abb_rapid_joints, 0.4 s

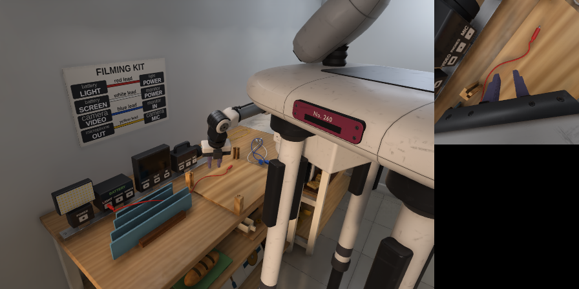R joints 45 107 -80 142 90 -90 113, 562 125 89, 32 -7 -95, -24 -97 0, 28. Torso joints 546. Base. Camera -280 520 606, 82 -40 -42, -43 -90 1
MoveAbsJ [45.0,106.7,-80.0,142.5,90.4,-89.7,112.8], vmax, fine, tool0;
g_MoveTo 27.6;
Set_torso [545.6];
Set_base [0.0,0.0,0.0];

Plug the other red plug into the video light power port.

MoveAbsJ [51.0,109.2,-86.8,136.6,88.4,-95.2,134.2], vmax, fine, tool0;
Set_base [-0.1,0.0,0.0];
